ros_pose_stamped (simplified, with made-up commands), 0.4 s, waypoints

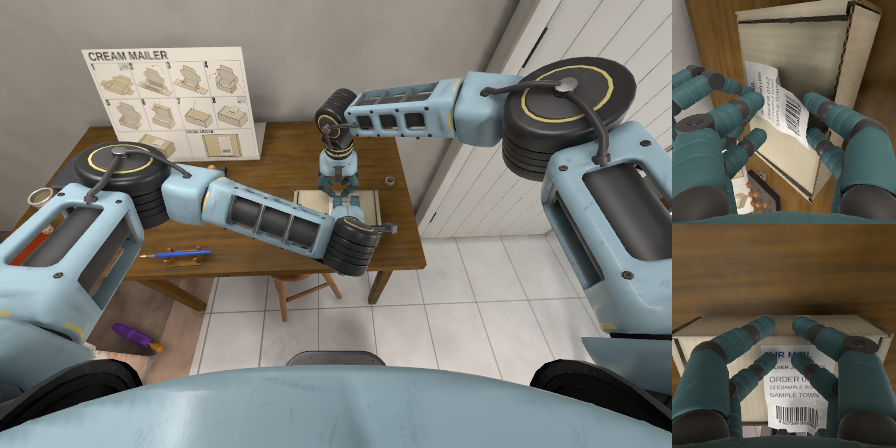R 541 -6 84, 9 0 -100, 0 -100 0, 13, tips 19 -15 131, 19 15 131, -19 14 131, -19 -14 131. L 436 -22 98, 69 0 -72, -72 -1 -69, 31, tips 19 23 131, 19 -24 131, -19 -24 131, -19 28 132. Base. Head 0 58. Camera 120 0 579, 53 0 -85, 0 -100 0
right_pose: {position: {x: 0.5410, y: -0.0056, z: 0.0844}, orientation: {x: 0.999, y: 0.001, z: 0.045, w: 0.001}}
right_gripper: {position: 0.0130}
right_thumb: {thumb_x: 0.0189, thumb_y: -0.0147, thumb_z: 0.1306}
right_index: {index_x: 0.0186, index_y: 0.0146, index_z: 0.1310}
right_middle: {middle_x: -0.0186, middle_y: 0.0142, middle_z: 0.1311}
right_ring: {ring_x: -0.0186, ring_y: -0.0144, ring_z: 0.1311}
left_pose: {position: {x: 0.4362, y: -0.0224, z: 0.0980}, orientation: {x: -0.660, y: 0.652, z: -0.267, w: 0.261}}
left_gripper: {position: 0.0311}
left_thumb: {thumb_x: 0.0186, thumb_y: 0.0232, thumb_z: 0.1312}
left_index: {index_x: 0.0186, index_y: -0.0241, index_z: 0.1313}
left_middle: {middle_x: -0.0186, middle_y: -0.0240, middle_z: 0.1310}
left_ring: {ring_x: -0.0186, ring_y: 0.0282, ring_z: 0.1323}
base: {forward: 0.0000, left: 0.0000, turn_left: 0.000}
head: {pan: 0.001, tilt: 1.012}

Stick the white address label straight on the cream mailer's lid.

right_pose: {position: {x: 0.5411, y: -0.0055, z: 0.0754}, orientation: {x: 0.999, y: 0.001, z: 0.043, w: 0.001}}
right_thumb: {thumb_x: 0.0189, thumb_y: -0.0148, thumb_z: 0.1307}
right_index: {index_x: 0.0186, index_y: 0.0144, index_z: 0.1307}
right_middle: {middle_x: -0.0186, middle_y: 0.0139, middle_z: 0.1324}
right_ring: {ring_x: -0.0186, ring_y: -0.0155, ring_z: 0.1320}
left_pose: {position: {x: 0.4209, y: -0.0220, z: 0.1004}, orientation: {x: -0.655, y: 0.656, z: -0.266, w: 0.265}}
left_gripper: {position: 0.0296}
left_thumb: {thumb_x: 0.0186, thumb_y: 0.0226, thumb_z: 0.1305}
left_index: {index_x: 0.0186, index_y: -0.0231, index_z: 0.1310}
left_middle: {middle_x: -0.0186, middle_y: -0.0228, middle_z: 0.1309}
left_ring: {ring_x: -0.0186, ring_y: 0.0276, ring_z: 0.1313}
base: {forward: 0.0001, left: 0.0002, turn_left: 0.000}
head: {pan: -0.001, tilt: 1.010}
